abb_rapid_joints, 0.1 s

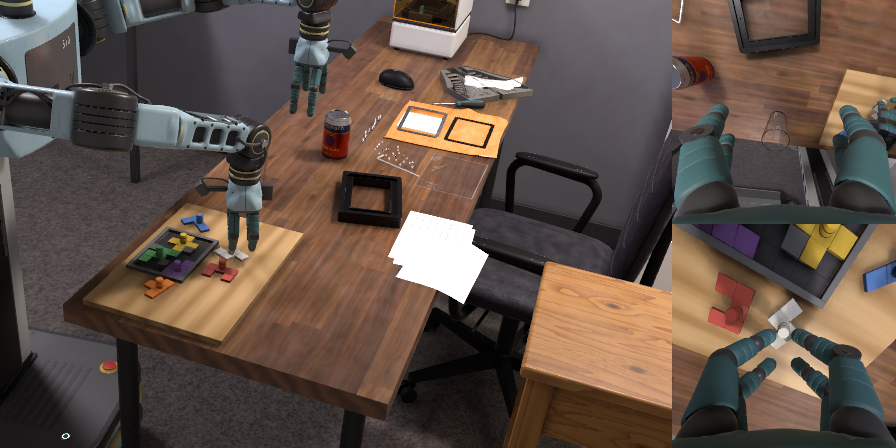R joints 99 16 -115 81 103 -69 -48, 505 -48 799, 0 0 -100, -32 95 0, 15, tips 19 -15 131, 19 15 131, -19 16 131, -19 -17 131. L joints 105 39 -92 72 99 -101 123, 561 247 990, 0 0 -100, 0 -100 0, 112, tips 19 66 131, 19 -66 131, -19 -66 131, -19 66 131. Torso joints 605. Base. Camera 839 -1372 1659, -10 85 -51, 98 17 9
T_ROB_R: MoveAbsJ [98.9,15.6,-115.2,80.9,102.7,-69.4,-47.8], vmax, fine, tool0;
T_ROB_R: g_MoveTo 14.7;
T_ROB_R: Set_thumb [18.6,-15.4,131.0];
T_ROB_R: Set_index [18.6,15.5,131.1];
T_ROB_R: Set_middle [-18.6,15.6,131.2];
T_ROB_R: Set_ring [-18.6,-16.9,130.7];
T_ROB_L: MoveAbsJ [104.8,38.9,-91.8,71.5,98.6,-100.7,123.2], vmax, fine, tool0;
T_ROB_L: g_MoveTo 111.7;
T_ROB_L: Set_thumb [18.6,66.1,131.1];
T_ROB_L: Set_index [18.6,-66.1,131.1];
T_ROB_L: Set_middle [-18.6,-66.1,131.1];
T_ROB_L: Set_ring [-18.6,66.1,131.0];
Set_torso [605.0];
Set_base [0.0,0.0,0.0];

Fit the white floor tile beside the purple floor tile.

T_ROB_R: MoveAbsJ [97.8,15.4,-115.6,80.4,101.9,-68.6,-47.8], vmax, fine, tool0;
T_ROB_R: g_MoveTo 5.6;
T_ROB_R: Set_thumb [18.6,-10.4,131.0];
T_ROB_R: Set_index [18.6,10.5,131.1];
T_ROB_R: Set_middle [-18.6,10.6,131.2];
T_ROB_R: Set_ring [-18.6,-13.6,130.7];
